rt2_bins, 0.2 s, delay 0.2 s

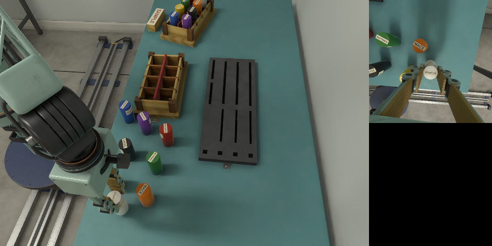R 713 -461 87, 0 0 -100, -2 -100 0, 37. Camera 968 -684 775, -13 56 -82, 99 14 -5

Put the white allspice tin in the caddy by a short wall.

0 128 129 132 128 128 128 209
